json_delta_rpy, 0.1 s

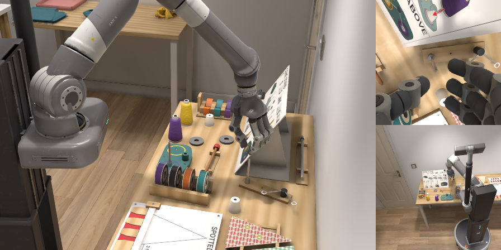R 615 168 173, 12 -10 -99, 76 -63 15, 22, tips 0 -24 176, 30 21 178, 0 21 178, -30 21 178. Base. Camera 417 -1145 1010, 0 86 -51, 100 1 1

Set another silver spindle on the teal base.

{"arm": {"position": {"x": -0.1, "y": -0.4, "z": -13.5}}}
